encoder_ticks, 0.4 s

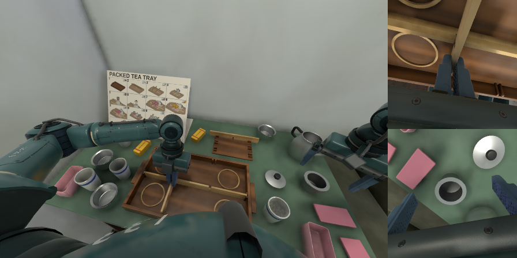R joints 90 69 -91 115 -91 88 -105, 403 -309 152, 0 0 -100, 48 88 0, 110. L joints 61 43 -78 117 84 -98 -106, 312 146 62, -30 0 -95, 1 -100 0, 5. Torso joints 374. Base. Camera 110 19 527, 71 17 -69, 24 -97 0
3069,2834,1009,3358,1014,3053,851,110,2740,2535,1165,3381,3008,938,837,5,374,0,0,2048

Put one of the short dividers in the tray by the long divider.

3069,2834,1009,3359,1014,3053,851,110,2720,2521,1152,3335,3006,947,806,0,374,0,0,2048
